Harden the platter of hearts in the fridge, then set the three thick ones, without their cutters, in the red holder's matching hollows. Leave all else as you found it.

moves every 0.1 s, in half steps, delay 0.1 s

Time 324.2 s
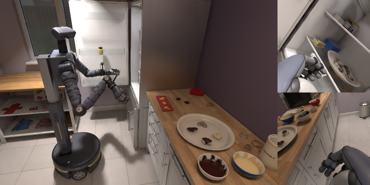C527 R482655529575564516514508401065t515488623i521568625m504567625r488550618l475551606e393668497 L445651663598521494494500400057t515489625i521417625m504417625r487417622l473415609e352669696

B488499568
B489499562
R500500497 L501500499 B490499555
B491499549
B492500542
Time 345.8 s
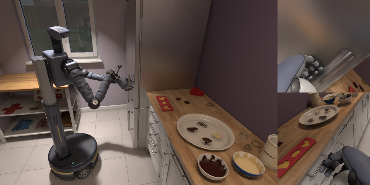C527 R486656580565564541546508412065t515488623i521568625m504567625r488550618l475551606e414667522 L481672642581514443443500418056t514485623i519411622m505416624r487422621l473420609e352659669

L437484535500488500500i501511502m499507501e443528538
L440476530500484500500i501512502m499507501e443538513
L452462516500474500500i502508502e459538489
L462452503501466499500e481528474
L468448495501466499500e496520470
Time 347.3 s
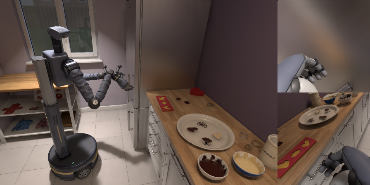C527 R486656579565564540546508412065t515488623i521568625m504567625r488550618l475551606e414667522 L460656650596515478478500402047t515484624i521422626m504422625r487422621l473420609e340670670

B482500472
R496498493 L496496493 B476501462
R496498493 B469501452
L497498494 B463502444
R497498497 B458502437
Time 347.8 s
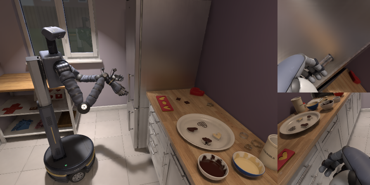C527 R474656550570564531534508406065t515488623i521568625m504567625r488550618l475551606e398667505 L458656624593515466465500406047t515484624i521422626m504422625r487422621l473420609e341670661

L497498497 B455503430
R496496498 B452503425
L499498499 B449504422
R497498500 B447504421
B447504420
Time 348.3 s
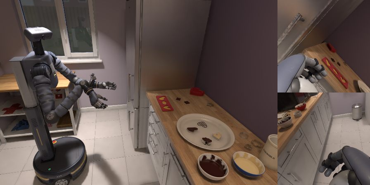C527 R437656495576564511508509401065t515488623i521568625m504567625r488550618l475551606e353667474 L442656570580515442441500419047t515484624i521422626m504422625r487422621l473420609e339670638

B448504421
B449504422
B451504426
B454503432
B459503439
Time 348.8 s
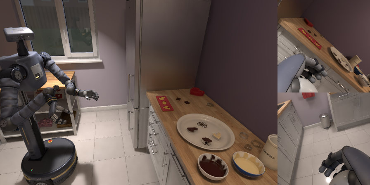C527 R382656450576564489479509403065t515488623i521568625m504567625r488550618l475551606e295667454 L408656521560515421420500440047t515484624i521422626m504422625r487422621l473420609e330670616

L501500504 B464503445
R504500504 B469502453
R506502503 B475502464
L504502504 B482501474
B489501483
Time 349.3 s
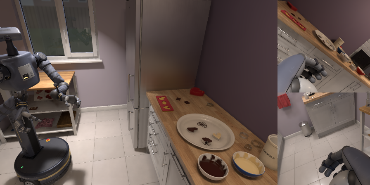C527 R342655432573564475461509408065t515488623i521568625m504567625r488550618l475551606e255667451 L381655496545514412411500455047t515484624i521422626m504422625r487422621l473420609e320670602

R508500503 L507502504
B502501495
B509501492
B515501485
B522500479
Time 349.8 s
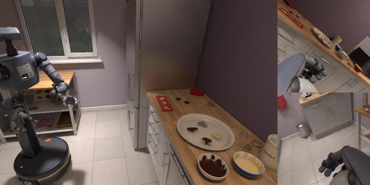C527 R340655430572564474460508409065t515488623i521568625m504567625r488550618l475551606e251667451 L380655494543514411410500457047t515484624i521422626m504422625r487422621l473420609e320670601

R500502497 B528500474
L502502496 B534500470
R501502499 B539499466
B544499461
B549498459
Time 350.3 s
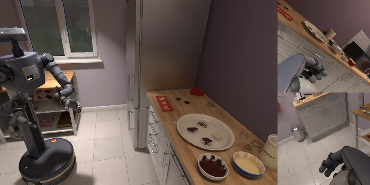C527 R345655418570564467452508413065t515488623i521568625m504567625r488550618l475551606e257667447 L390655478535514407406500465047t515484624i521422626m504422625r487422621l473420609e338670591

B554498456
B559497452
B562496450
B565496449
B568496449
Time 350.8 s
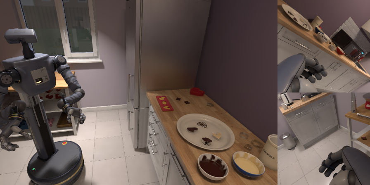C527 R349655395564564457438508422065t515488623i521568625m504567625r488550618l475551606e266667438 L404656446519514403402500481047t515484624i521422626m504422625r487422621l473420609e369670568

R499500499 B571496448
B573495446
B574495447
B575495448
B575495449
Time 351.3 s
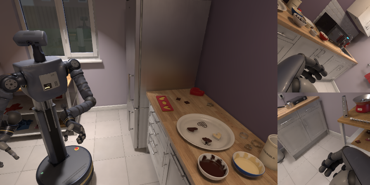C527 R350655365554564445424508436065t515488623i521568625m504567625r488550618l475551606e277667425 L414656405500515401400500500047t515484624i521422626m504422625r487422621l473420609e403670531

B575495448
B574496450
B572496452
B570496451
B568496452
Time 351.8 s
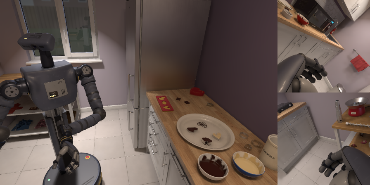C527 R346656336542564435413508452065t515488623i521568625m504567625r488550618l475551606e287667408 L417656362480515403402500520047t515484624i521422626m504422625r487422621l473420609e431670488

B565496456
B561497458
B557497461
B553497464
B548498467
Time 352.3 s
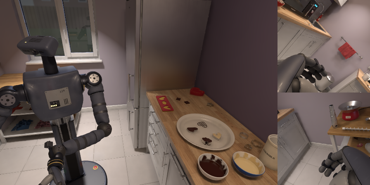C527 R338656312530564429406508467065t515488623i521568625m504567625r488550618l475551606e292667393 L412656326464515408407500536047t515484624i521422626m504422625r487422621l473420609e448670447

B543498472
R500498503 B538498476
B532499480
L500498503 B526499486
R503498503 L501498504 B520499489
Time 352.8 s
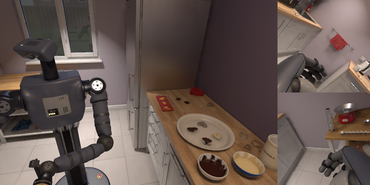C527 R331656297522564426403508478065t515488623i521568625m504567625r488550618l475551606e294667381 L406656303454515412411500546047t515484624i521422626m504422625r487422621l473420609e455670415

B514499492
B508499497
B503499500
B503499505
B506499511
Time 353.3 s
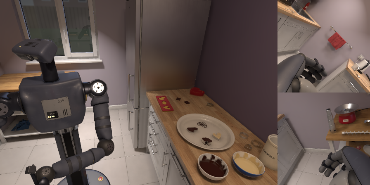C527 R331656293522564426403508479065t515488623i521568625m504567625r488550618l475551606e295668378 L406656299453515413412500547047t515484624i521422626m504422625r487422621l473420609e457670410

B510499519
B514500529
R504502496 L506502497 B518500538
B522500546
L504500502 B525501553
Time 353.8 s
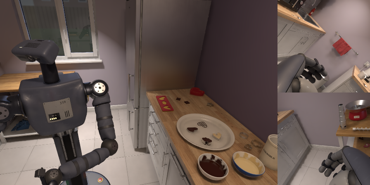C527 R347656284528564428405508471065t515488623i521568625m504567625r488550618l475551606e303668367 L422656295461515409408500540047t515484624i521422626m504422625r487422621l473420609e462670410

R503500500 B528501562
R504500499 B531502568
L503500500499498501500 B533502574
B536503579
L504500502500500500500 B538504582
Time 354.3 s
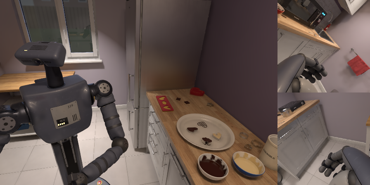C527 R392656266542564436413508452065t515488623i521568625m504567625r488550618l475551606e329668340 L462656294481514403402500519047t515484624i521422626m504422625r487422621l473420609e476670414

B541504584
R504500502 B542504585
B543505587
B544505589
B545505588
